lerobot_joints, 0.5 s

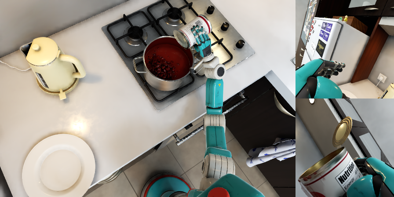R joints -3 48 79 77 -51 32 78, 193 -582 277, 75 -66 4, 10 17 98, 63, tips 12 -7 82, 13 72 80, 2 71 83, -8 71 79, -19 68 67. L joints 98 36 -24 140 59 -109 134, 275 64 389, 56 -80 -21, -83 -54 -11, 63, tips 10 8 81, 14 -69 82, 3 -70 83, -8 -70 80, -19 -69 68. Torso joints 405. Camera 283 -53 953, 2 -36 -93, -97 -21 7
{"right_j1.pos": -3.3, "right_j2.pos": 48.2, "right_j3.pos": 79.3, "right_j4.pos": 77.4, "right_j5.pos": -50.6, "right_j6.pos": 32.5, "right_j7.pos": 78.0, "right_grip.pos": 100, "right_thumb_x.pos": 12.1, "right_thumb_y.pos": -7.0, "right_thumb_z.pos": 81.6, "right_index_x.pos": 13.2, "right_index_y.pos": 72.1, "right_index_z.pos": 80.4, "right_middle_x.pos": 1.9, "right_middle_y.pos": 71.3, "right_middle_z.pos": 82.6, "right_ring_x.pos": -8.2, "right_ring_y.pos": 71.4, "right_ring_z.pos": 79.0, "right_little_x.pos": -18.7, "right_little_y.pos": 68.4, "right_little_z.pos": 67.5, "left_j1.pos": 98.4, "left_j2.pos": 35.9, "left_j3.pos": -24.1, "left_j4.pos": 140.2, "left_j5.pos": 58.5, "left_j6.pos": -109.4, "left_j7.pos": 134.4, "left_grip.pos": 100, "left_thumb_x.pos": 9.9, "left_thumb_y.pos": 7.6, "left_thumb_z.pos": 81.4, "left_index_x.pos": 13.9, "left_index_y.pos": -69.4, "left_index_z.pos": 82.1, "left_middle_x.pos": 2.6, "left_middle_y.pos": -69.7, "left_middle_z.pos": 82.7, "left_ring_x.pos": -8.3, "left_ring_y.pos": -70.2, "left_ring_z.pos": 80.2, "left_little_x.pos": -18.6, "left_little_y.pos": -68.6, "left_little_z.pos": 67.6, "t1.pos": 404.5}

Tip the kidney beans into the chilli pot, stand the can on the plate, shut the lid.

{"right_j1.pos": -10.0, "right_j2.pos": 37.5, "right_j3.pos": 61.3, "right_j4.pos": 109.4, "right_j5.pos": -38.9, "right_j6.pos": -20.2, "right_j7.pos": 99.3, "right_grip.pos": 85, "right_thumb_x.pos": 12.2, "right_thumb_y.pos": 38.6, "right_thumb_z.pos": 77.5, "right_index_x.pos": 12.7, "right_index_y.pos": 51.2, "right_index_z.pos": 83.6, "right_middle_x.pos": 2.6, "right_middle_y.pos": 56.0, "right_middle_z.pos": 83.4, "right_ring_x.pos": -8.3, "right_ring_y.pos": 67.5, "right_ring_z.pos": 80.0, "right_little_x.pos": -18.8, "right_little_y.pos": 68.2, "right_little_z.pos": 67.6, "left_j1.pos": 98.4, "left_j2.pos": 35.9, "left_j3.pos": -24.1, "left_j4.pos": 140.2, "left_j5.pos": 58.5, "left_j6.pos": -109.5, "left_j7.pos": 134.5, "left_grip.pos": 100, "left_thumb_x.pos": 9.9, "left_thumb_y.pos": 7.6, "left_thumb_z.pos": 81.3, "left_index_x.pos": 13.9, "left_index_y.pos": -69.4, "left_index_z.pos": 82.1, "left_middle_x.pos": 2.6, "left_middle_y.pos": -69.7, "left_middle_z.pos": 82.7, "left_ring_x.pos": -8.3, "left_ring_y.pos": -70.2, "left_ring_z.pos": 80.2, "left_little_x.pos": -18.6, "left_little_y.pos": -68.6, "left_little_z.pos": 67.6, "t1.pos": 404.6}
